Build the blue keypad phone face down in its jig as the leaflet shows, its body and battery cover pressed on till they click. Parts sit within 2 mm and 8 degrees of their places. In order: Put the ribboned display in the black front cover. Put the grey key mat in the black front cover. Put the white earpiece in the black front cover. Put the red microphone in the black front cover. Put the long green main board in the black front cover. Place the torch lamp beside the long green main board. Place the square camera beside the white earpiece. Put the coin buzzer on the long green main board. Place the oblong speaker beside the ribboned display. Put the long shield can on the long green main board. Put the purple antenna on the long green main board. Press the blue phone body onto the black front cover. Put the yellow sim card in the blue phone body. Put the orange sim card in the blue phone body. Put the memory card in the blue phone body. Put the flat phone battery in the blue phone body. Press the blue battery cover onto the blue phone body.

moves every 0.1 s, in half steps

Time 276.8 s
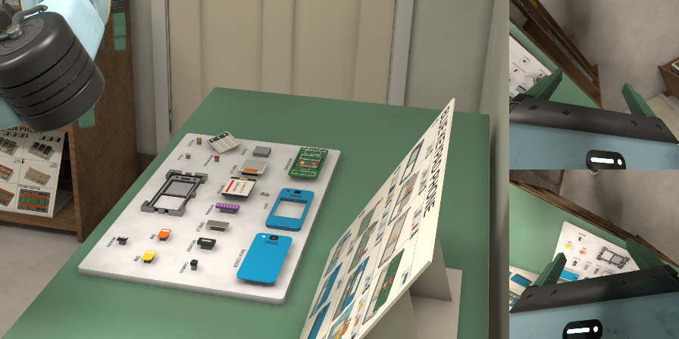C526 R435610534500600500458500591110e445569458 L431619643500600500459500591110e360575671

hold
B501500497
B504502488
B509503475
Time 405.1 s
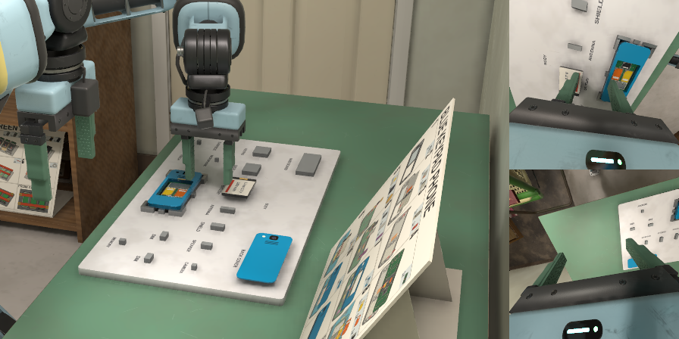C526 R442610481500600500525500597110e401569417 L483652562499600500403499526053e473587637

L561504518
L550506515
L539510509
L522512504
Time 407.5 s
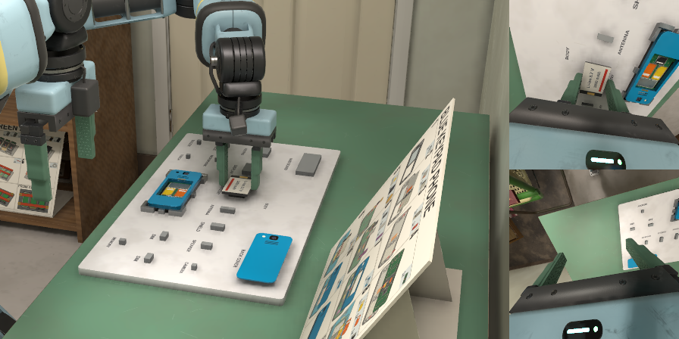C526 R442610481500600500525500597110e401569417 L493655564500600499403500526043e473591638

L474476497
L452478494e496482505
L433484493e496482505
L423492492e497490503
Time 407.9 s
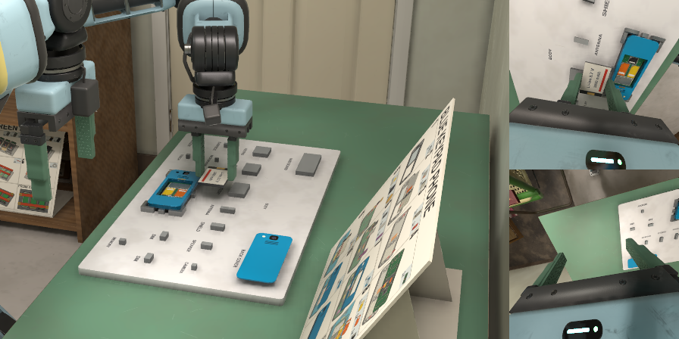C526 R442610481500600500525500597110e401569417 L481651563500600500403500526043e472587639

L427500493e500498500
L437504494e501500496
L449508496e504502495
L461510497e502502494
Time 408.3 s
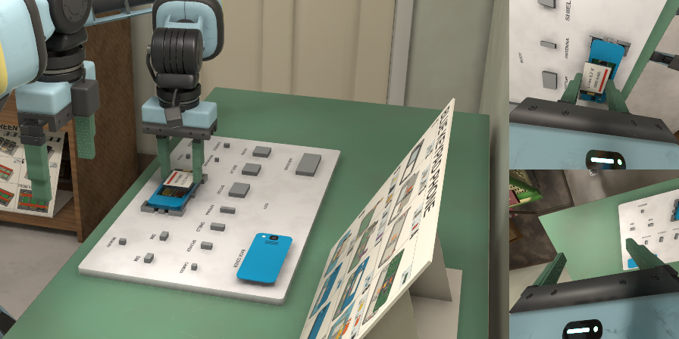C526 R442610481500600500525500597110e401569417 L469652562500600500403500526043e472587639

L478512498e502504492
L492512498e502504494
L500508500
hold
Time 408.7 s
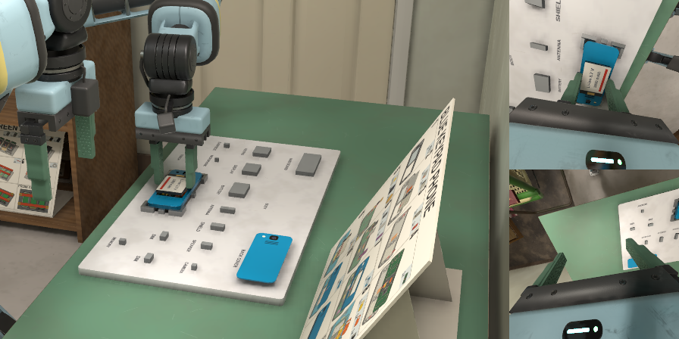C526 R442610481500600500525500597110e401569417 L467654562500600500403500526043e472588638

L500502500
hold
hold
L500504500
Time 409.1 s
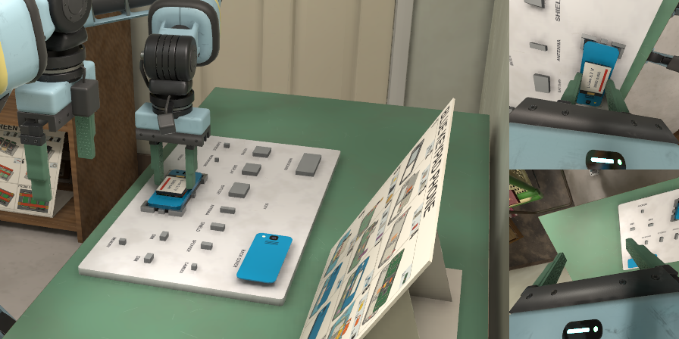C526 R442610481500600500525500597110e401569417 L467655562500600500403500526043e472588638

L500508500
L500510500
L500506500
hold
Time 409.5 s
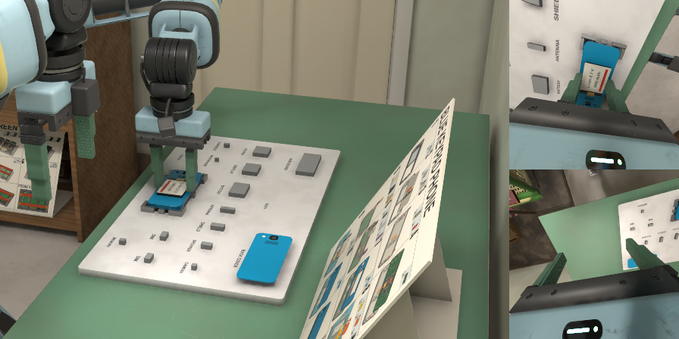C526 R442610482500600500525500597110e401569417 L467656562499600500403500526043e473589638

L500504500
hold
hold
L500502500500500500504
